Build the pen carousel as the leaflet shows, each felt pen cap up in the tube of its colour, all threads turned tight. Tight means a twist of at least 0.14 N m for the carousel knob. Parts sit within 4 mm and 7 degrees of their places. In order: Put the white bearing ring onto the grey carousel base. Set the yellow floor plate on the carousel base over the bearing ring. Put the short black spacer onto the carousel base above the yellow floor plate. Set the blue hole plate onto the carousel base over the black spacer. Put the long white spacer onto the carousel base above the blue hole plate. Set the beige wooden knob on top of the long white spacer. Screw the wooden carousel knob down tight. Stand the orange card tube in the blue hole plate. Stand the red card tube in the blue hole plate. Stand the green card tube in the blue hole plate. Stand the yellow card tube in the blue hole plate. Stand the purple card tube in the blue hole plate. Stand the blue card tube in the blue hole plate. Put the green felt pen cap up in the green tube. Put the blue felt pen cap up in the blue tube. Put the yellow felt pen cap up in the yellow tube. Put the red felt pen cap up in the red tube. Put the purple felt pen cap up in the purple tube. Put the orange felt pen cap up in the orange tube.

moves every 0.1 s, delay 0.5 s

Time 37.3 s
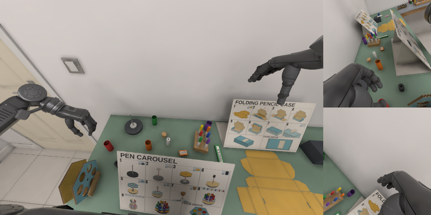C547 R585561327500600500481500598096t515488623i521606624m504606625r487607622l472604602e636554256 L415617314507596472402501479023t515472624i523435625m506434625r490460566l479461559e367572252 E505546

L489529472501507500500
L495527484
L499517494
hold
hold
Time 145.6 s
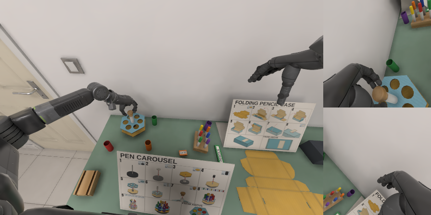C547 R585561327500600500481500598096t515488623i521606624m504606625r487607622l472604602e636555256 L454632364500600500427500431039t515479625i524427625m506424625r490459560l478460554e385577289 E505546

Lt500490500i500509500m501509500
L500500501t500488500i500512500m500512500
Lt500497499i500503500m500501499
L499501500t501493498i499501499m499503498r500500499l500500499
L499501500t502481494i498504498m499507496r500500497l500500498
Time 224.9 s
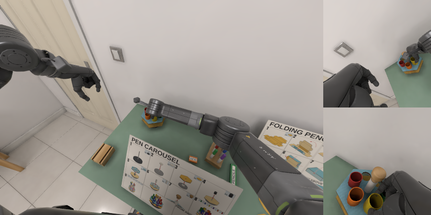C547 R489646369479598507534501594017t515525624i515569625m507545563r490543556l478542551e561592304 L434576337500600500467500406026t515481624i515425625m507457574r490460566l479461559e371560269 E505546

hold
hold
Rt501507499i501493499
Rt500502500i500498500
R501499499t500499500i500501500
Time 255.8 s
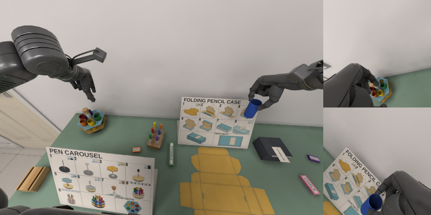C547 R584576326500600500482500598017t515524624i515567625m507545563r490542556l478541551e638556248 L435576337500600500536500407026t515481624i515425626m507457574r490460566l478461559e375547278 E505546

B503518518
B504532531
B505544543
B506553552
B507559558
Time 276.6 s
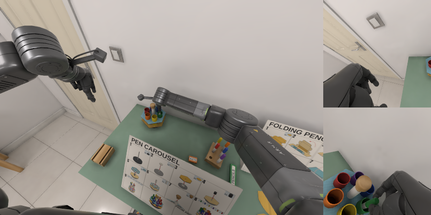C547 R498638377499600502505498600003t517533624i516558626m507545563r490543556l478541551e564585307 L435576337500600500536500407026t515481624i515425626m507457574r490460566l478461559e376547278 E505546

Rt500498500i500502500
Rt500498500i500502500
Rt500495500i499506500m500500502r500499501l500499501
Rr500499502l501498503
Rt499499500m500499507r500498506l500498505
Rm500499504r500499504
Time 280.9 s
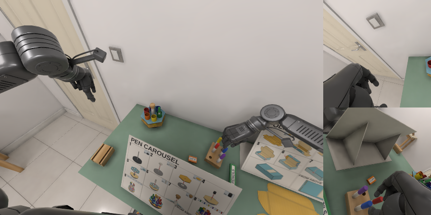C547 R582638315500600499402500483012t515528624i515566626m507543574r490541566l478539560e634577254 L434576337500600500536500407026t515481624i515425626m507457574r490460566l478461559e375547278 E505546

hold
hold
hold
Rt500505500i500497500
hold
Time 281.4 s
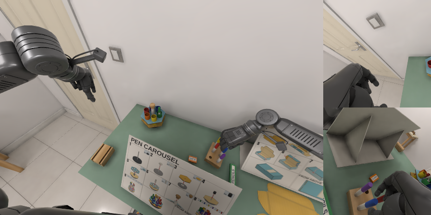C547 R582645315500600499402500483015t515526624i515568625m507544574r490541566l478539560e633580254 L434576337500600500536500407026t515481624i515425626m507457574r490460566l478461559e375547278 E505546

Rt500505500i500497500
Rt500504500i500496500
Rt500503500
Rt500504500i500496500
Rt500504500i500496500
Rt500502500i500498500
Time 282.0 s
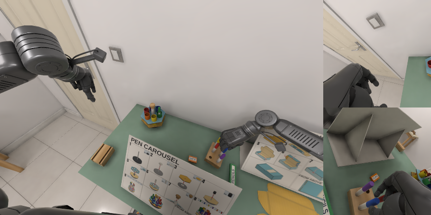C547 R582646315500600499402500483009t515531624i515565625m507544574r490541566l478539560e633580254 L434576337500600500536500407026t515481624i515425626m507457574r490460566l478461559e375547278 E505546

Rt500503499i500497499
Rt500507497i501493497m500500497r500500497l501500498
Rt501511496i502490496
Rm500500497r500500497l501500497
Rm500500497r500500497l501500497
Rm500500497r500500497
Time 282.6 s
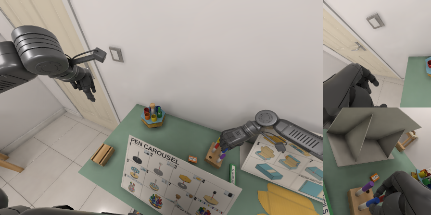C547 R582645315500600499402500483003t515534625i515561625m507544574r490541566l478539560e633580254 L434576337500600500536500407026t515481624i515425626m507457574r490460566l478461559e375547278 E505546

R500493500m500500497r500500497l500500498
R500483499m500500497r500500497l500500498
R500471499
R500466499m500500497r500501497l500501498
R499459500
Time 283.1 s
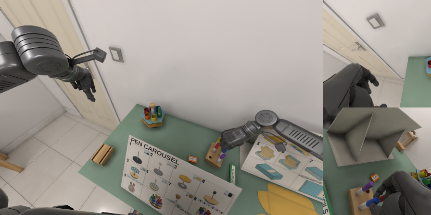C547 R582646315500600499402500483002t515535624i516561625m507544569r490541561l479539556e633580254 L434576337500600500536500407026t515481624i515425626m507457574r490460566l478461559e375547278 E505546

R499452500
R496444503500501500500m500501498r499501499l500501499
R492439506500503500500e501484508
R485441512500505500500e497485518
R476446519499508500500
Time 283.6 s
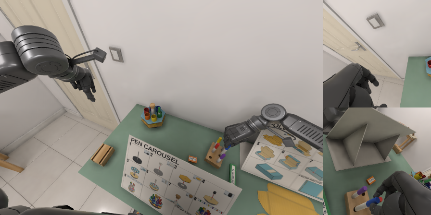C547 R582633315500600500402500483002t515536624i516561625m507544565r491541557l479540552e634576253 L434576337500600500536500407026t515481624i515425626m507457574r490460566l478461559e375547278 E505546

R467455527499511500500
R460466534500513500500
R456477538500515500500
R453488539500516500500
R452494540501516500500
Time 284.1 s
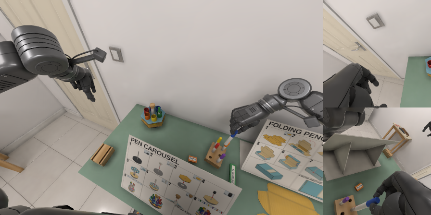C547 R577605320500600500401500489002t515536624i516561625m507545563r490542556l478541552e634569259 L434576337500600500536500407026t515481624i515425626m507457574r490460566l478461559e375547278 E505546

R451498540501516500500
R451499540501517501500e469497537
R452500540501517501500
R452500540501517500500
R452500541501517500500
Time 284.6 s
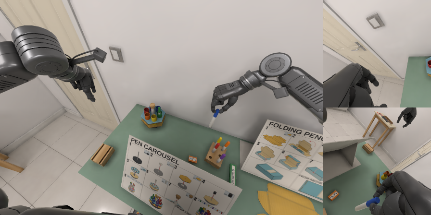C547 R555595338500600499401500514002t515536624i516561625m507545563r490542556l478541552e623569279 L435576337500600500536500407026t515481624i515425626m507457574r490460566l478461559e375547278 E505546

R452500541501517500500t502510497r500501499l500501499
R452500540501516500500
R452501540501516500500
R452502541501517500500e446489524
R454509540501517500500e445492519
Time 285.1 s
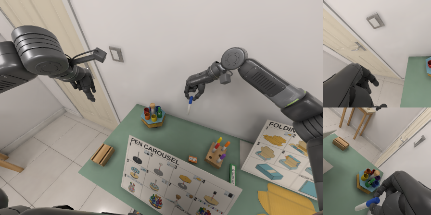C547 R531594358500600499409500541002t515536624i516561625m507545563r490542556l478541552e605567297 L435576337500600500536500407026t515481624i515425626m507457574r490460566l478461559e375547278 E505546

R456517538502516500500e443497515
R464530532502513500500e448506510
R474542523501509500500e459514504
R487545513501506500500
R496539505
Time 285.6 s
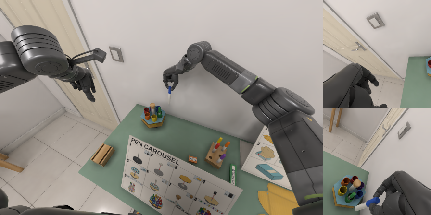C547 R507596377499600498423501564002t516535624i516561625m507545563r490543555l478542551e580563309 L435576337500600500536500407026t515481624i515425626m507457574r490460566l478461559e376547277 E505546

R501525501
R502512499
R501503499
hold
hold
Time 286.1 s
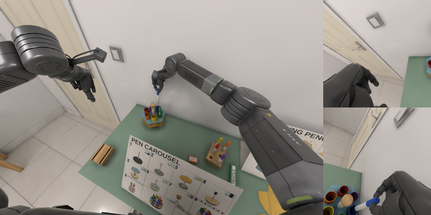C547 R495613388500600499434500575002t516535624i516561625m507545563r490543555l478542551e563568311 L435576336500600500536500407026t515481624i515425626m507457574r490460566l478461559e376547277 E505546

hold
hold
R503499498
hold
hold
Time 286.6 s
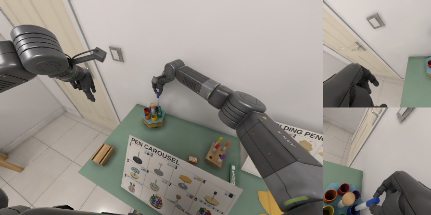C547 R495616388500600500434500575002t516535624i516561625m507545563r490543555l478542551e562570311 L435576337500600500536500407026t515481624i515425626m507457574r490460566l478461559e376547277 E505546

hold
R501505498
R502512499501500499500
R502521499
R502526499
R501530498
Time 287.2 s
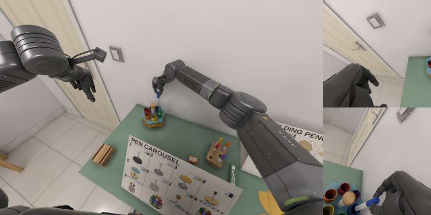C547 R495616388500600500434500575002t516535624i516561625m507545563r490543555l478542551e563570311 L435576337500600500536500407026t515481624i515425626m507457574r490460566l478461559e376547277 E505546

R501530498
R501526499
R501522499
R501514499
R500508499
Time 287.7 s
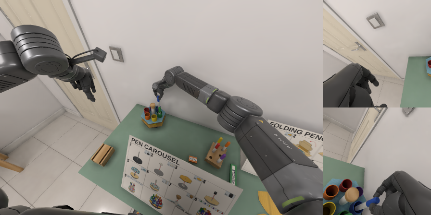C547 R495627388500600500434500575002t516535624i516561625m507545563r490543555l478542551e561576310 L435576337500600500536500407026t515481624i515425626m507457574r490460566l478461559e376547277 E505546

hold
hold
hold
hold
Rt501507498i500493499
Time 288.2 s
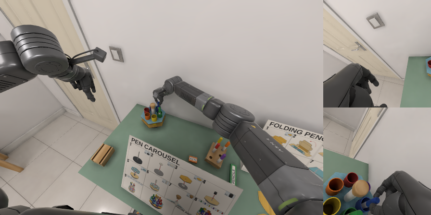C547 R495637388501600501434500575002t516535624i516561625m507545563r490543555l478542551e559581308 L435576337500600500536500407026t515481624i515425626m507457574r490460566l478461559e376547277 E505546

Rt500502499i500498499
Rt500499500i501500500
Rt500499500i500501500
Rt500498500i500502500
Rt500498500i500502500
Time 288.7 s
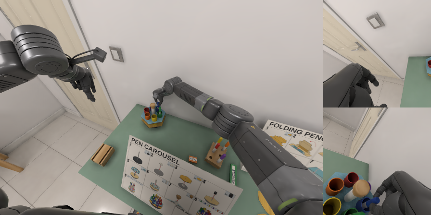C547 R495637388500600501434500575003t516535624i516561625m507545563r490543555l478542551e559581308 L435576337500600500536500407026t515481624i515425626m507457574r490460566l478461559e376547278 E505546

hold
Rt500496500i500501500m500499504r500499502l500499501
R501497498i499501500m500498507r500498506l501498505
R501487498i499501500m499498507r500499504l500499504
R503475498t500498500m499498504r500498504l501498504e507486504
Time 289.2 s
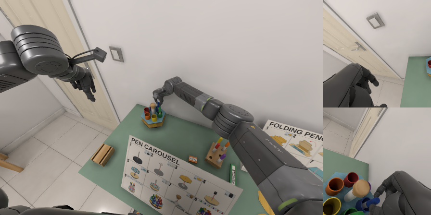C547 R495637388501600501434500575006t515533624i516563625m507545563r490543555l478542551e559581308 L435576337500600500536500407026t515481624i515425626m507457574r490460566l478461559e376547278 E505546

R511468492500502500500i500501500m500500502r500499505l501498503
R523469483500504500500m500500502l501499503
R538479473500507500500r500501503
R549488466500509500500m500500502r500500502l500500501
R554497461499510500500m500501502r500500501l500500501
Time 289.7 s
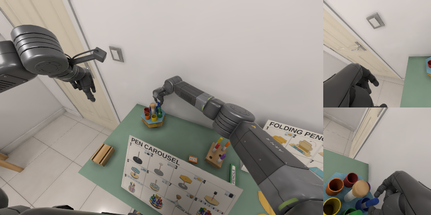C547 R495633388500600501434500575010t515529624i515565625m506542570r490541561l478540555e560579309 L435576337500600500536500407026t515481624i515425626m507457574r490460566l478461559e376547277 E505546

R555499460499510500500l500500501e562502473
R553500461499509500500e556499471
R553500461499509500500m500501501e553498467
R554500461499510500500e551497463
R554500461499510500500
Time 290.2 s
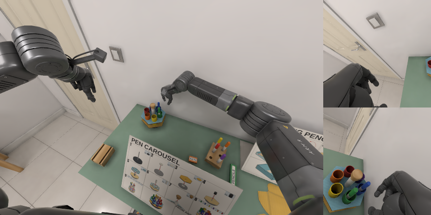C547 R513625376501600501443500582011t515528624i515566625m507542573r490540566l478539559e587577304 L435576337500600500535500407026t515481624i515425626m507457574r490460566l478461559e376547277 E505546

R555501461499510500500
R554500461499510500500
R554499462500510500500
R553500462500510500500
R554502461499510500500
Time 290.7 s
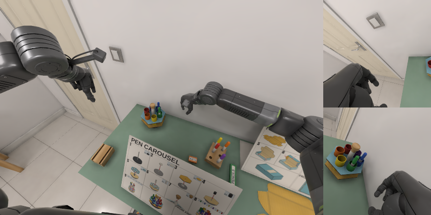C547 R539625357501600501457500590012t515528624i515566625m507543574r490540566l478539559e613576288 L434576337500600500536500407026t515481624i515425626m507457574r490460566l478461559e375547277 E505546

R552505462499509500500
R544514468499508500500
R535523475500506500500
R519528485
R508526494500501500500
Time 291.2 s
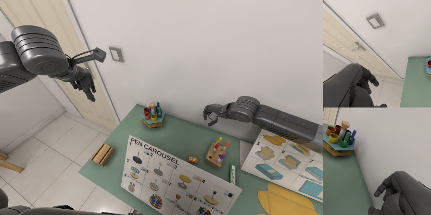C547 R566625339500600501474499596012t515528624i515566625m507543574r490540566l478539559e632572263 L434576337500600500536500407026t515481624i515425626m507457574r490460566l478461559e375547278 E505546

R501518499
hold
hold
hold
hold
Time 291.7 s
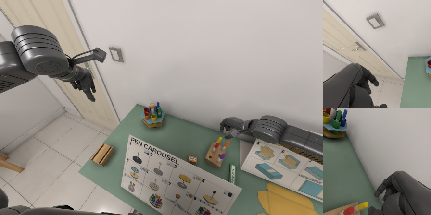C547 R580636329500600500482500598012t515528624i515566625m507543574r490540566l478539559e637570248 L434576337500600500536500407026t515481624i515425626m507457574r490460566l478461559e375547278 E505546

hold
R499499501
R498499502
hold
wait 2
R500507499t500498500i500502500
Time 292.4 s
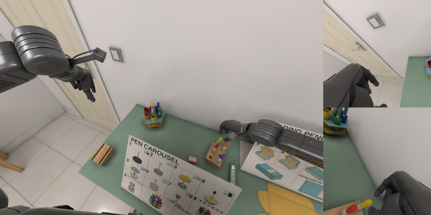C547 R580638329500600500482500598012t515528624i515566625m507543574r490540566l478539559e637571248 L434576337500600500536500407026t515481624i515425626m507457574r490460566l478461559e375547278 E505546

R500515499e499502503
R499520499
R500518500500501500500
R500512499
R500505499
hold
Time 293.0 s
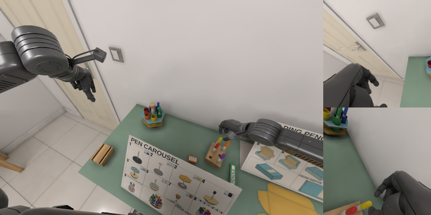C547 R580639329500600500482500598013t515527624i515567625m507543574r490540566l478539559e636572249 L435576337500600500536500407026t515481624i515425626m507457574r490460566l478461559e375547278 E505546

hold
hold
Rt500504500i500497500
hold
Ri500497500
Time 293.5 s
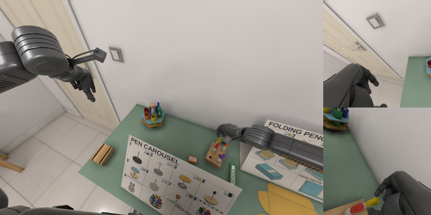C547 R580646329500600500483500599015t515526624i515568625m507544574r490540566l478539559e636574250 L434576337500600500536500407026t515481624i515425626m507457574r490460566l478461559e375547278 E505546

Rt500503500i500497500
R500499500i500497500
Rt500503500i500497500
Rt500503500i500496500
Ri500496500
Rt499503500i500496500
Rt500502499i500498499
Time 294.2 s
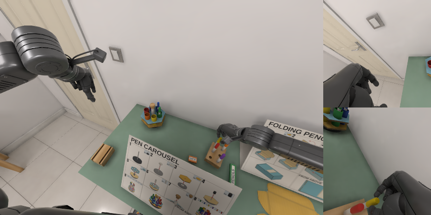C547 R580646329500600500483500599007t515531624i516563625m507544574r490540566l478539559e636574250 L434576337500600500536500407026t515481624i515425626m507457574r490460566l478461559e375547278 E505546

Rt501506498i501494498m500500498r500500498l501501499
Rt502510497i502490497m500500497r500500497l501501497
Rt501510497m500500497r500500497
Rt501511497m500500497r500500497l501500498
R500493499i501490497m500500497r500500497l500500498
R500481499m500500497r500500497l500500498
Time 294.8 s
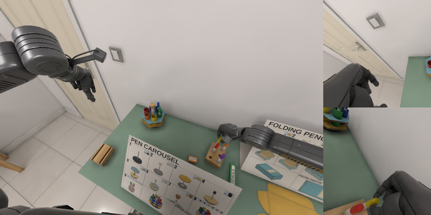C547 R580646329500600500483500599004t515533624i516560625m507544574r490540566l478539559e636574250 L434576337500600500536500407026t515481624i515425626m507457574r490460566l478461559e375547278 E505546

R499470500m500500497r500500497l500500498
R498464500
R488463504500503500500m500500497r500501497l500501498
R472465512500507500500
R455471520500510500500m500500497l500501498
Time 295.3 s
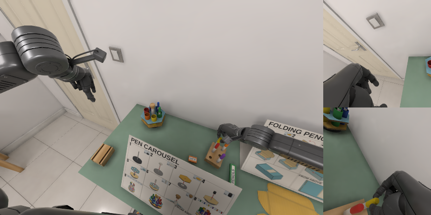C547 R580644329500600500483500599002t515534624i516559625m507544569r490540561l479540555e636572249 L434576337500600500536500407026t515481624i515425626m507457574r490460566l478461559e375547278 E505546

R445478525499512500500e472514564
R441483527500514500500m500501498r499501499l500501499
R440485527500514499500
R440485526500514500500
R441484526500514500500i502490496r500502499
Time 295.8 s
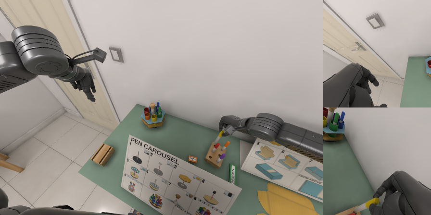C547 R573628332500600501489499599003t515534624i516559625m507544565r490541557l478541552e633572258 L434576337500600500536500407026t515481624i515425626m507457574r490460566l478461559e375547278 E505546

R441485525500514500500e438501553
R440484526501514500500e433495548
R441485525501513500500
R441484525501513500500
R441485525500513500500
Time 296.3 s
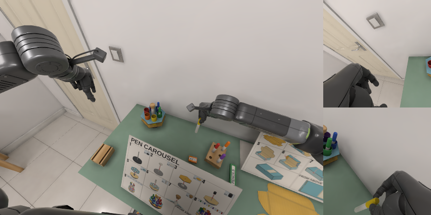C547 R544619345500600500512500599003t515534624i516559625m507545563r490542556l478542551e611578289 L435576337500600500536500407026t515481624i515425626m507457574r490460566l478461559e375547278 E505546

R440485526500514500500
R442490524500514500500e424479513
R446499523501513500500e428471507
R458509518501510500500e442474501
R478519510e466487499
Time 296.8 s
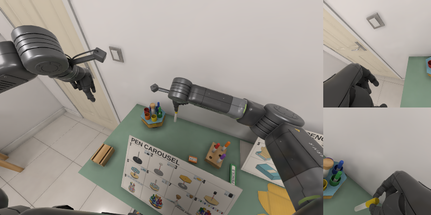C547 R515612358500600500535500594003t515534624i516559625m507545563r490543556l478542551e576576308 L435576337500600500536500407026t515481624i515425626m507457574r490460566l478461559e376547277 E505546

R493519503501502501500e486497499
R502512500
hold
hold
hold
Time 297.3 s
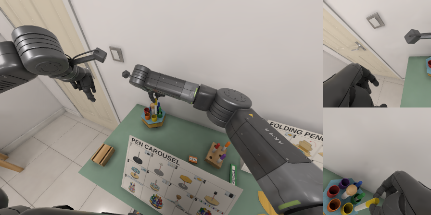C547 R490612368501600499553500585003t515534624i516559625m507545563r490543556l478542551e546565311 L435576337500600500536500407026t515481624i515425626m507457574r490460566l478461559e376547278 E505546

R500499499
hold
R501502499
R502508499
R502516499501500499500
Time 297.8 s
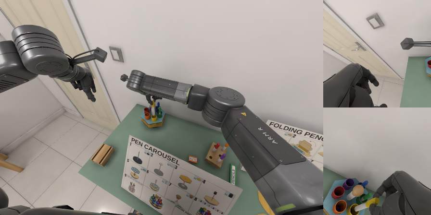C547 R488616369500600500554500584003t515534624i516559625m507545563r490543556l478542551e546566311 L435576337500600500536500407026t515481624i515425626m507457574r490460566l478461559e376547278 E505546

R501524499
R500528498
R501530498
R501528499
R501525499
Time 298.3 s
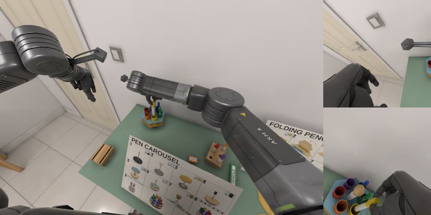C547 R489619369500600500554500584003t515534624i516559625m507545563r490543556l478542551e546568310 L435576337500600500536500407026t515481624i515425626m507457574r490460566l478461559e376547278 E505546

R501518499e496507497
R501511498
R501505499
hold
hold
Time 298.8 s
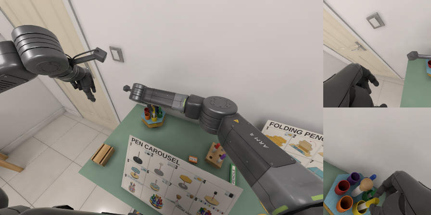C547 R489633369501600501554499584003t515534624i516559625m507545563r490543556l478542551e544576308 L435576337500600500536500407026t515481624i515425626m507457574r490460566l478461559e376547278 E505546

hold
hold
hold
R502499498
hold
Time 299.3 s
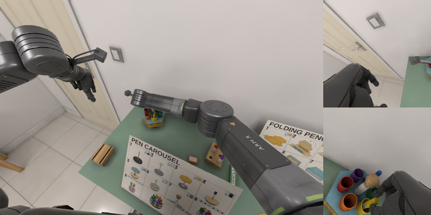C547 R489637369501600501554499584003t515534624i516559625m507545563r490543556l478542551e543577308 L435576337500600500536500407026t515481624i515425626m507457574r490460566l478461559e376547278 E505546

R502499498
hold
hold
hold
hold
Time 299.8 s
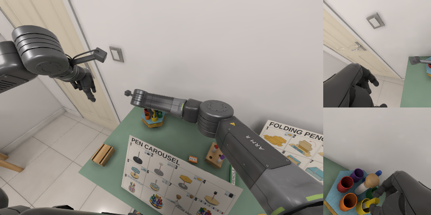C547 R489637369501600501554499584003t515534624i516559625m507545563r490543556l478542551e544577308 L435576337500600500536500407026t515481624i515425626m507457574r490460566l478461559e376547278 E505546

hold
hold
Rt501505499i500495499
Rt500501500i500499500
Rt500499500i500501500
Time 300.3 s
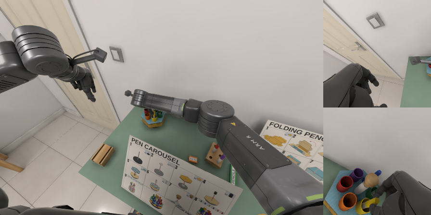C547 R489637369501600501554499584003t515534624i516559625m507545563r490543556l478542551e544577308 L435576337500600500536500407026t515481624i515425626m507457574r490460566l478461559e376547278 E505546

Rt500498500i500501500
Rt500498500i500502500
Rt500497500i500503500
Rm500500501
Rt500498500i500502500m500501504r500499502l500499501
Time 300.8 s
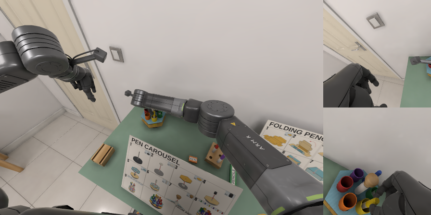C547 R489637369501600501554499584004t515533624i516560625m507545563r490543556l478542551e544577308 L435576337500600500536500407026t515481624i515425626m507457574r490460566l478461559e376547278 E505546

Rt500498500i499502500m500500505r500498506l501498505
Rm500499504r500498504l500499504
R501492499m500497505r500499506l501499506
R501481499m499498505r500499505
R507468496r500499505l501499503
